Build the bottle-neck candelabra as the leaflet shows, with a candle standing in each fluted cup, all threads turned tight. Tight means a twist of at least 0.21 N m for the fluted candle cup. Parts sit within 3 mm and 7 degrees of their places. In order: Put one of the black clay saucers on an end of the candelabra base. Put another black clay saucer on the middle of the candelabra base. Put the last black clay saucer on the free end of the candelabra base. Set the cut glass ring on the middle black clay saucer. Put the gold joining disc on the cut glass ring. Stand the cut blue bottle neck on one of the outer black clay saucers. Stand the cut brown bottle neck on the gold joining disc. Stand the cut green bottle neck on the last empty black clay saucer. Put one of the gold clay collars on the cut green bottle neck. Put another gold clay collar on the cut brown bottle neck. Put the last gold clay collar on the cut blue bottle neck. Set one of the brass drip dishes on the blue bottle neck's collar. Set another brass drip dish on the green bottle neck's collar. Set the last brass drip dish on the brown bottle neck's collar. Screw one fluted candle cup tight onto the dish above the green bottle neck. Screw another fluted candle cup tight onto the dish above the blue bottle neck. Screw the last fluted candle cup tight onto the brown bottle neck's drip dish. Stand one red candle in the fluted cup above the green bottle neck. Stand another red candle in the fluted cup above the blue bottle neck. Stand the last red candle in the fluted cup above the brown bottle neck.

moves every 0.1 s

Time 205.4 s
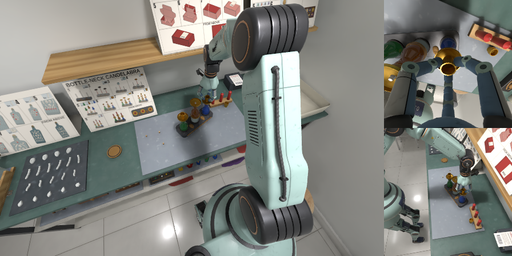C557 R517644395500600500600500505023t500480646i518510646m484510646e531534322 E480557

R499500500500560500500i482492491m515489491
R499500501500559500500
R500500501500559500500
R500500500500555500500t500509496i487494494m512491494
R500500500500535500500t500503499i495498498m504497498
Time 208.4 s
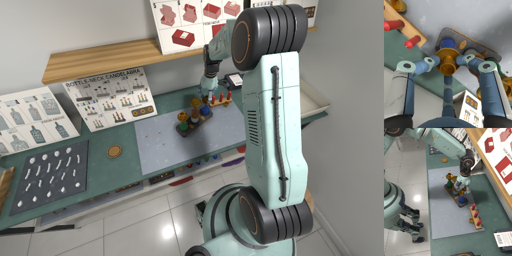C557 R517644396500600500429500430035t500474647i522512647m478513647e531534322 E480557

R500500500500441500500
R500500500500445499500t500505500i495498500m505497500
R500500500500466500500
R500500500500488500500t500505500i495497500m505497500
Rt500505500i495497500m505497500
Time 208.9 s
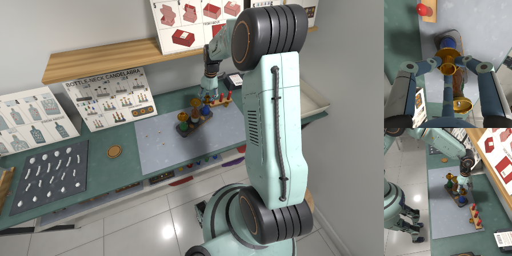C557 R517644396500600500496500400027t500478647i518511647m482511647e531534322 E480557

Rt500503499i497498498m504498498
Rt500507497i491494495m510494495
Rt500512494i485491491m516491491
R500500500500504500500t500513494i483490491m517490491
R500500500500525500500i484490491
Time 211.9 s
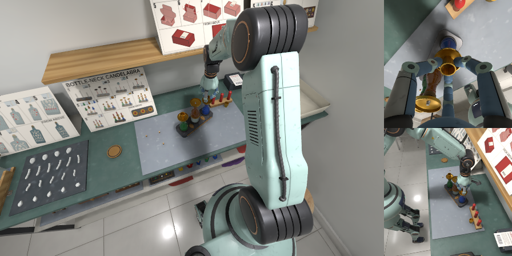C557 R517644395500600500558500419023t500480646i517510646m484510646e531534322 E480557

R500500500500535500500t500503498i496498498m504497498
R500499500500509500500t500499500i501500500m499501500
R500499500500477500500t500497500i503502500m497502500
R500500501500453500500t500496500i503502500m497502500
R500500500500443500500
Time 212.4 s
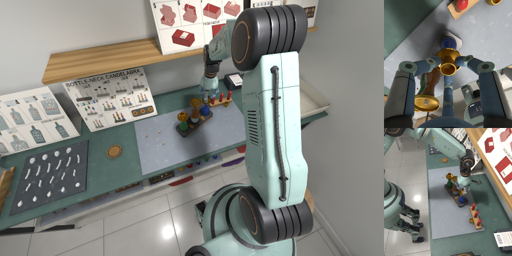C557 R517644396500600500577500437031t500476646i520512646m481512647e531534323 E480557

R500500500500441499500m498501500
R500500500501440500500m498501500
R500500500500441500500i501500500
R501500500500441500500
R500500500500441500500
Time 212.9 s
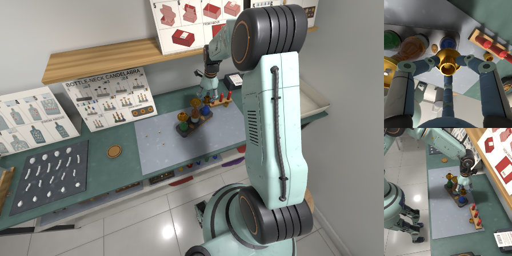C557 R517644396500600500591500542034t500475646i522512646m478513647e531534322 E480557

R500500500500441500500
R500500500500440500500
R500500500500440500500
R500500500501441500500
R500500500501442500500
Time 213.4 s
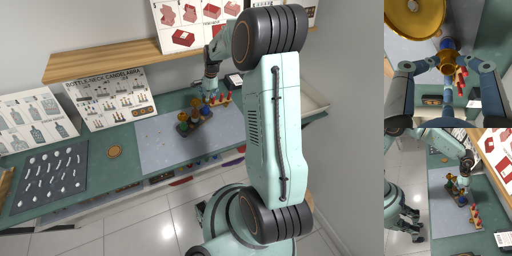C557 R517644396500600501501499600034t500475646i522512646m478513647e531534322 E480557

R500500500500441499500
R500500500500440499500
R500500500500440500500
R500500500500441500500
R500500500500441499500
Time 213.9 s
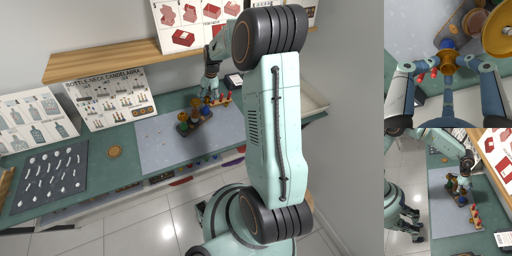C557 R517644396500600500410500544034t500475646i522512646m478513647e531534322 E480557

R500500500500441499500
R500500500500441500500
R500500500500441500500
R500500500501441500500
R500500500501441500500
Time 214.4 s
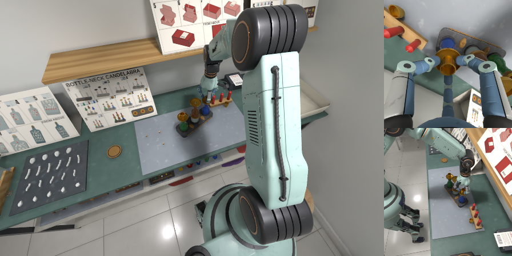C557 R517644396500600501421500439034t500475646i522512646m478513647e531534322 E480557

R500500500500441499500
R500500500500441499500
R500500500500445500500t500504500i496498500m504497500
R500500500500465500500
Rt500504500i496498500m504497500
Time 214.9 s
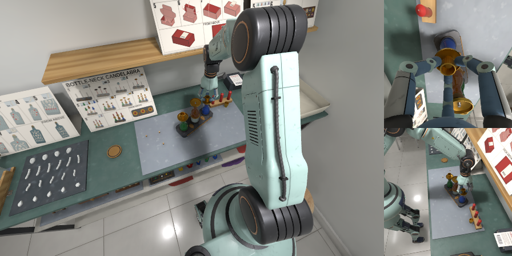C557 R517644396500600500496500400028t500478646i519511647m481511647e531534323 E480557

R500500500500498500500t500504500i496498500m504497500
Rt500501500i499499500m502499500
Rt500505497i493496496m508496496
Rt500510495i487492493m514492492
R500500500500504500500t500513494i484490491m517490490
R500500500501525500500i485491492m516491491
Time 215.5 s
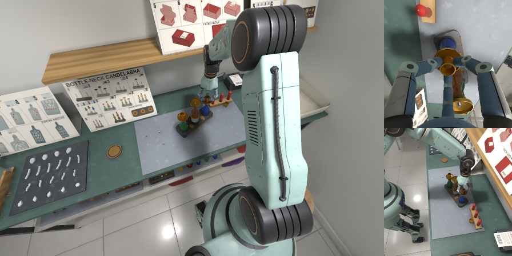C557 R517644396500600500488500401023t500480646i517509646m483510646e531534323 E480557

R500499500500547500500
R500499500500557500500
R500500500500559500500i484493492m514490492
R500499500500559501500
R500499500500559501500
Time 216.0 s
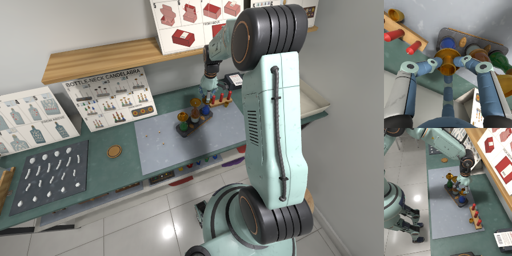C557 R517644396500600501407500463023t500480646i517509646m483510646e531534322 E480557

R500500500500559500500
R500500500500559500500
R500499500500560501500
R500499500500559501500
R500500500500558501500
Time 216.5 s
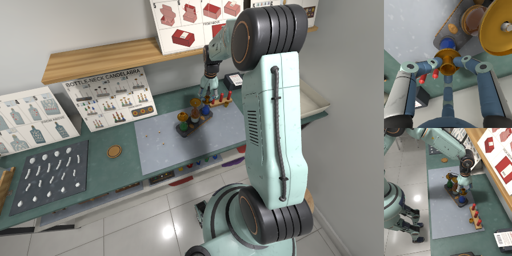C557 R517644396500600501426500568023t500480646i517509646m483510646e531534322 E480557

R500500500500559500500
R500499500499559500500
R500499500500560501500
R500500500500560501500
R500500500500560500500
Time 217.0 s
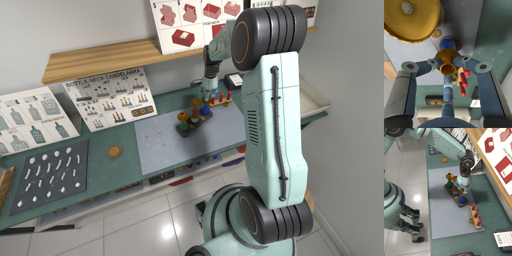C557 R517644396500600500529500596023t500480646i517509646m483510646e531534323 E480557

R500499500500559500500
R500499500500559500500
R500500500500560501500
R500500500500559501500
R500499500500559500500
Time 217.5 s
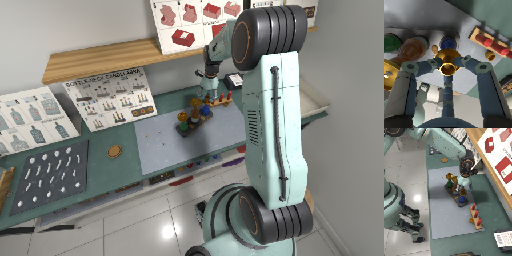C557 R517644396500600500599500516023t500480646i517509646m483510646e531534323 E480557

R499500500500560500500
R499500500500560500500
R500499500500559500500
R500500500500559500500
R500500500500556500500t500509496i488495494m511492494
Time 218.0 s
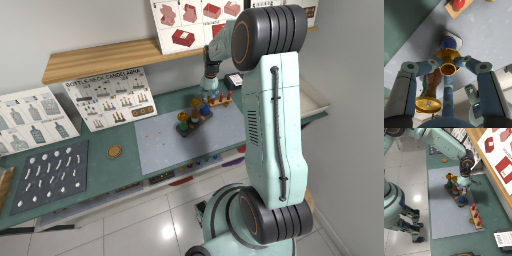C557 R517644396500600501557500418023t500480646i517510646m483510646e531534323 E480557

R500499500500534500500t500503499i496498498m504497498
R500499500500508500500t500499500i501500500m499501500
R500500500500480500500t500497500i503501500m497501500
R500500500500457500500t500497500i502501500m497501500
R500500500500448500500m499501500
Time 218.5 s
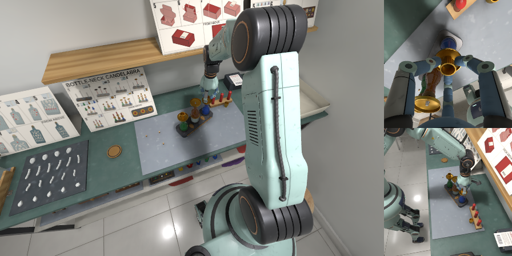C557 R517644396500600500575500433030t500477646i520511646m480511646e531534323 E480557

R500500500500446500500i501501500m499501500
R500500500500446500500t500499500i501501500m498501500
R500500500500446500500t500499500i501501500
R500500500501446500500t500499500i501501500
R500500500501446500500
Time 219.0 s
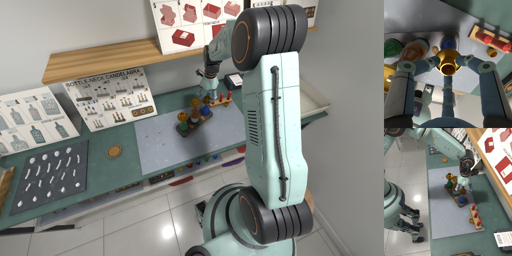C557 R517644396500600501596500529033t500475646i521512646m478513646e531534322 E480557

R500500500500446499500t500499500
R500500500500446499500
R500500500500446500500
R500500500500446500500
R500500500500446500500
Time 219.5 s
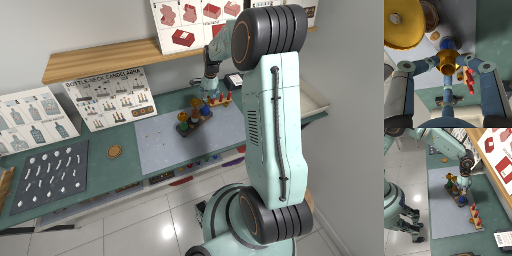C557 R517644396500600501525499597034t500475646i522512646m478513646e531534322 E480557

R500500500500446500500
R500500500500446499500
R500500500500446499500
R500500500500446500500
R500500500500445500500
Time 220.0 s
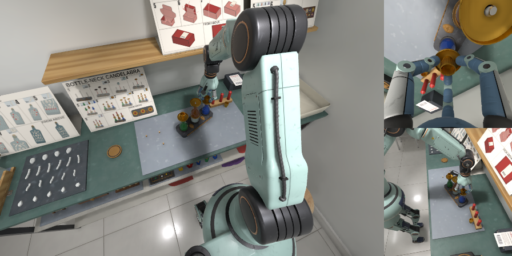C557 R517644396500600500430500572034t500475646i522512646m478513646e531534323 E480557

R500500500500445500500
R500500500500446500500
R500500500501447499500
R500500500501450499500t500504500i496498500m504498500
R500500500500469500500
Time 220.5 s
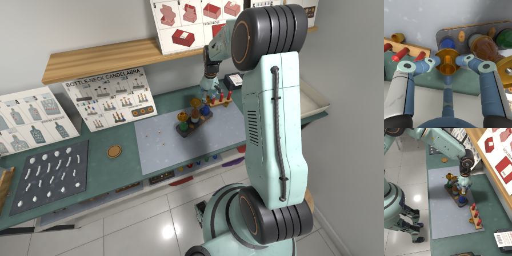C557 R517644396500600501401500484031t500477646i520512646m480512646e531534322 E480557

R500500500500489500500i496498500m504498500
R500500500500498500500t500504500i496498500m504498500
R500500500t500499500i501500500m504497500
Rt500502499i497498498m503498498
Rt500507497i490494495m509495495
R500500500500504500500t500511495i485492492m513492492
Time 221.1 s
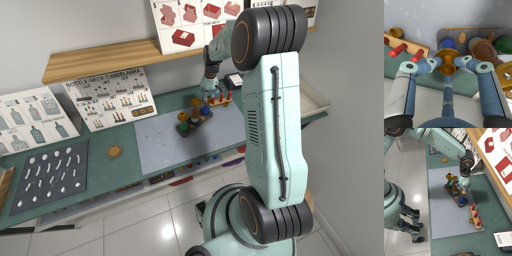C557 R517644396500600501402500480025t500479646i518510646m483510646e531534322 E480557

R500500500500523500500t500516493i480489489m519489489
R500500500500543500500i479489488m520488488
R500499500500552500500t500517492i478488487m521487487
R500499500500553501500t500519491i476486485m524486485
R501499500500553501500t500521489i474485482m526484482
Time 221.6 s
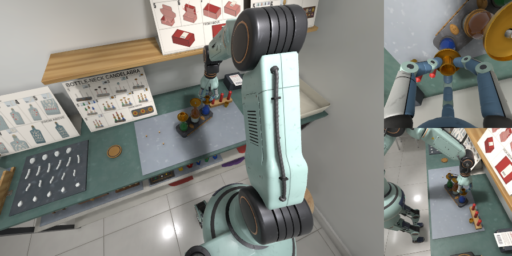C557 R517645396500600501419499559023t500480646i517510646m484510646e531534322 E480557

R501499500500554500500t500522488i473484481m528484481
R500499500499554500500i472484481
R500499500500554501500
R500499500500554501500
R500499500500554500500
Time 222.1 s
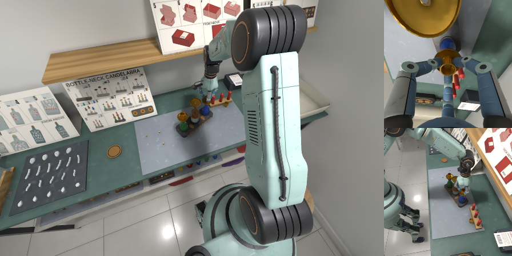C557 R517645396500600500509500600022t500481645i517510645m484510646e531534323 E480557

R500499500500554500500
R500499500500551500500
R500499500500541501500
R500499500500529500500
R500499500500524500500
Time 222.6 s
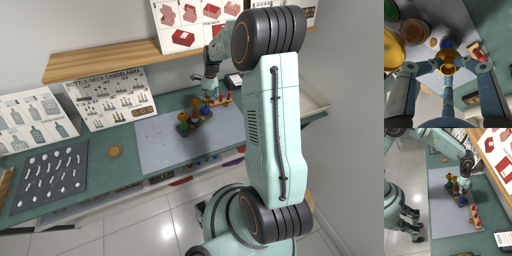C557 R517645396500600500576500566022t500481645i517509646m484510645e531534323 E480557

R500499500500523500500i471485481m526483481
R500499500501523500500
R500499500501523500500
R500499500500523500500
R500499500500523500500
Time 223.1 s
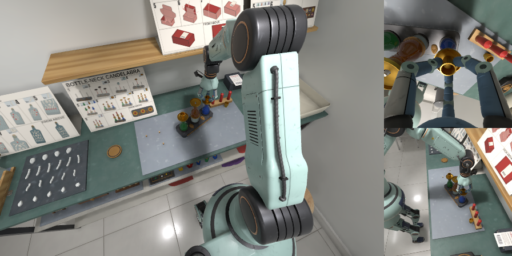C557 R517645396500600500596500527022t500481645i518509646m485511645e531534323 E480557

R500499500500523500500
R500499501500522500500i470487480m525481481
R500499501500517500500
R500499501500511500500
R500499501500508500500
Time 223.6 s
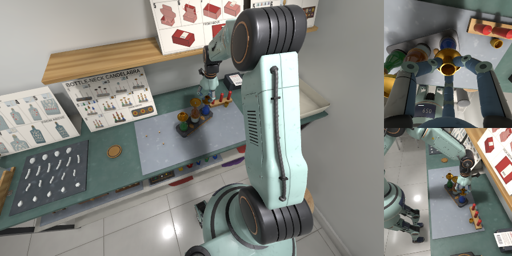C557 R517645396500600500600500497023t500481645i518508646m485511645e531534323 E480557

R500499501500508500500
R500499501500508500500i469488480m524479481
R501499501500508501500
R501499500500508501500i469490481m523477481
R500499499500508500500
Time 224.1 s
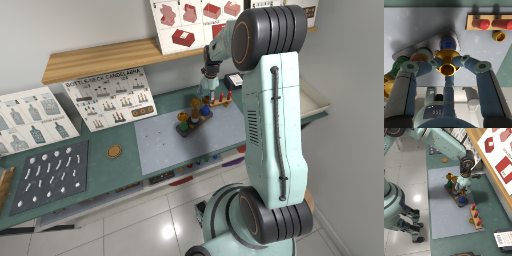C557 R517645396500600500598500482022t500480646i517507645m485512646e531534323 E480557

R500499499500508500500
R500499500500508500500i469492481m523476481
R500499500500508500500m522475481
R500499499500509500500
R499499499500515500500i472490482m521473481
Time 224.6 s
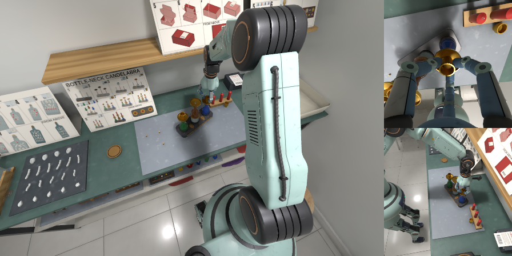C557 R517645396500600500594500467022t500480646i515509645m486513645e531534323 E480557

R499499500500519500500
R500500500500494500500
Rm520472480
hold
Ri474489484
hold
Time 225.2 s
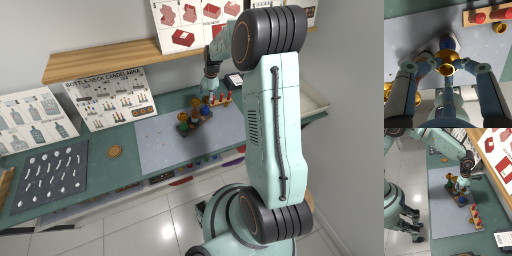C557 R518645396500600500595500469022t500479646i513510645m484511646e531534323 E480557

R499500499500502500500
R499500499500507500500i476488484m522473480
R499500499500511500500
R499500499500512500500
R499500499500510500500i475490484m521472479
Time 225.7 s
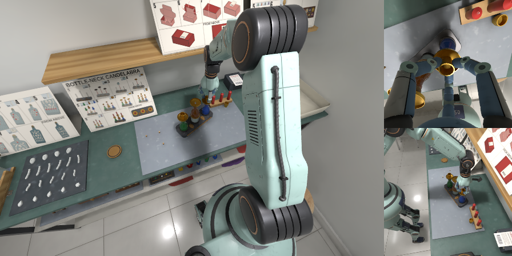C557 R517645396500600500590501456022t500479646i515509645m483509646e532534323 E480557

R499500499500506500500
R500500500500497500500t500523487i473490483m524479480
hold
Ri473489483m525481481
hold
Ri474488483m526482481
Rt500512495i486494493m514490492
